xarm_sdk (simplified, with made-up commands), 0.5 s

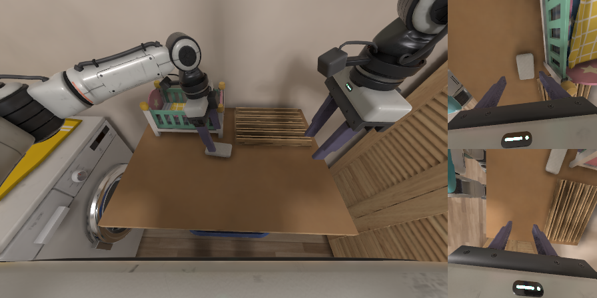R 380 -222 187, 8 1 -100, 100 -3 8, 57. L 490 32 92, -1 -20 -98, 99 -14 2, 92. Base. Head 0 52. Camera 145 0 465, 62 0 -79, 0 -100 0
right.set_servo_cartesian([379.5, -222.4, 187.3, 175.7, -0.4, 88.5])
right.set_gripper_position(377)
left.set_servo_cartesian([490.2, 32.0, 91.7, 179.1, 11.6, 81.9])
left.set_gripper_position(614)
base.move(0.0, 0.0, 0.0)
head.move(0.0, 52.0)

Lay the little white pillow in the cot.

right.set_servo_cartesian([351.7, -263.5, 180.1, 177.1, -0.2, 88.5])
right.set_gripper_position(397)
left.set_servo_cartesian([491.6, 22.6, 42.1, 180.2, 12.1, 81.5])
left.set_gripper_position(634)
